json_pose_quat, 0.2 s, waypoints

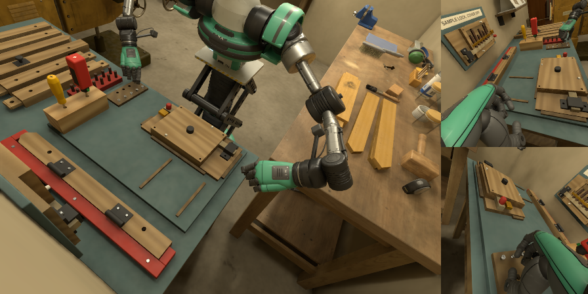R 335 -235 854, 6 9 -99, 63 77 10, 10, tips 18 29 107, 18 65 108, 6 43 74, -10 40 66, -22 39 59. L 504 403 989, -28 -23 -93, -57 82 -3, 12, tips 18 -28 107, 18 -66 108, 7 -44 74, -10 -40 66, -21 -39 59. Base. Camera 907 410 1515, -61 -20 -77, -54 82 21
{"right": {"position": [0.335, -0.235, 0.854], "rotation": [0.013, 0.336, 0.941, 0.051], "gripper": 0.010, "thumb": [0.018, 0.029, 0.107], "index": [0.018, 0.065, 0.108], "middle": [0.006, 0.043, 0.074], "ring": [-0.010, 0.040, 0.066], "little": [-0.022, 0.039, 0.059]}, "left": {"position": [0.504, 0.403, 0.989], "rotation": [0.170, 0.293, -0.938, 0.070], "gripper": 0.012, "thumb": [0.018, -0.028, 0.107], "index": [0.018, -0.066, 0.108], "middle": [0.007, -0.044, 0.074], "ring": [-0.010, -0.040, 0.066], "little": [-0.021, -0.039, 0.059]}, "base": [0.000, 0.000, 0.000]}

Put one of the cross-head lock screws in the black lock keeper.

{"right": {"position": [0.331, -0.258, 0.842], "rotation": [0.013, 0.335, 0.941, 0.049], "middle": [0.007, 0.043, 0.075], "ring": [-0.009, 0.040, 0.065], "little": [-0.021, 0.038, 0.059]}, "left": {"rotation": [0.167, 0.298, -0.937, 0.071], "index": [0.018, -0.065, 0.108], "little": [-0.022, -0.039, 0.058]}, "base": [0.000, 0.000, 0.001]}
